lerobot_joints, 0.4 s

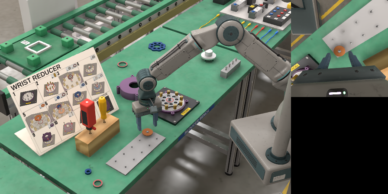R joints -59 46 18 85 -16 53 77, 253 554 53, 0 -1 -100, -9 100 -1, 58. Torso joints 533. Base. Camera -986 951 1152, 77 -24 -59, -30 -95 0
{"j1.pos": -59.0, "j2.pos": 45.7, "j3.pos": 18.3, "j4.pos": 84.7, "j5.pos": -16.4, "j6.pos": 52.8, "j7.pos": 77.3, "grip.pos": 53, "t1.pos": 532.6, "forward.pos": 0.0, "left.pos": 0.0, "turn_left.pos": 0.0}

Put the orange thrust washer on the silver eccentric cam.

{"j1.pos": -59.2, "j2.pos": 46.7, "j3.pos": 18.0, "j4.pos": 85.3, "j5.pos": -16.7, "j6.pos": 51.2, "j7.pos": 77.6, "grip.pos": 53, "t1.pos": 532.6, "forward.pos": 0.0, "left.pos": 0.0, "turn_left.pos": 0.0}
